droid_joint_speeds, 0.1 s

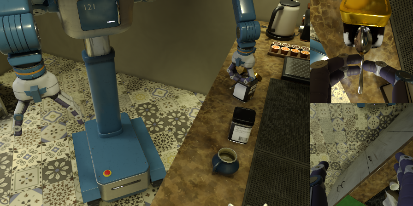R joints 133 0 64 0 -68 -90, 659 -225 1104, 0 0 -100, 0 100 0, 126, tips 0 -75 146, 12 74 147, -12 74 147. L joints 146 62 101 -78 -56 -140, 444 515 919, -6 13 -99, 92 38 0, 2, tips 0 11 129, 12 -8 131, -12 -8 131. Torso joints 779. Camera 1187 -137 1547, -73 26 -63, 34 94 0

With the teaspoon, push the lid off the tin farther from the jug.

[0.00, 0.00, 0.00, 0.00, 0.00, 0.00, 0.00, 0.000, 0.000, 0.000, 0.000, 0.000, 0.000, 0.000, 0.000, 0.000, 0.15, 0.25, -0.04, -0.18, -0.20, -0.08, 1.00, 0.000, 0.000, 0.000, 0.000, 0.000, 0.000, 0.000, 0.000, 0.000, 0.000]
